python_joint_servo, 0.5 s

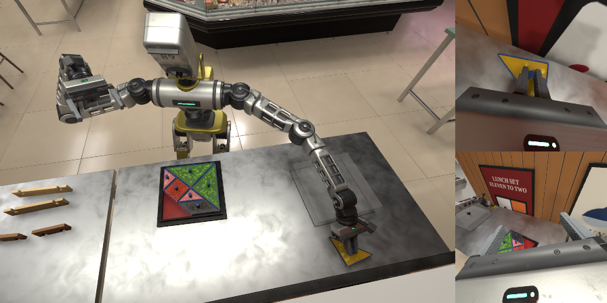R joints 74 64 -5 130 -80 79 16, 342 -193 1307, 72 64 -26, 69 -69 20, 110. L joints 75 62 -84 39 -89 36 0, 585 669 905, 64 28 -72, 41 -91 0, 13. Torso joints 387. Base. Camera 800 246 1782, -58 -6 -81, -9 100 -1
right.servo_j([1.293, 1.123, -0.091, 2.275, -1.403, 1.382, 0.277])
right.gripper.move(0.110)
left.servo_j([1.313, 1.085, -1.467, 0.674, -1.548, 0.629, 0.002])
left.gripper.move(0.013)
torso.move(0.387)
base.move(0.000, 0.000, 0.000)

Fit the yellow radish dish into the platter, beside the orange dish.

right.servo_j([1.291, 1.124, -0.087, 2.276, -1.401, 1.382, 0.276])
left.servo_j([1.352, 1.105, -1.472, 0.706, -1.579, 0.663, 0.027])
left.gripper.move(0.000)
